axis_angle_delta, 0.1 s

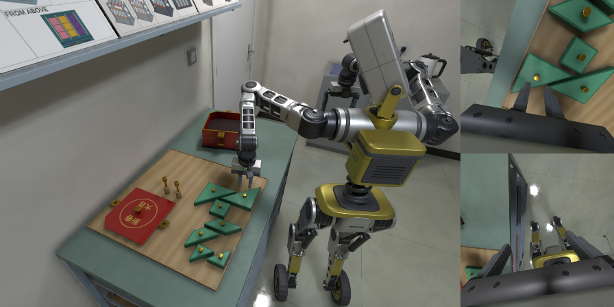R 274 52 1153, 0 0 -100, 0 -100 0, 110. L -28 449 955, 1 0 -100, 11 99 0, 28. Base. Camera -727 479 1664, 78 4 -62, 6 -100 2

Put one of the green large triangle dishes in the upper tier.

right position: 0.0 0.0 0.0
left position: -0.2 0.1 -0.1; rotation: 0.26 0.96 0.07 0.3
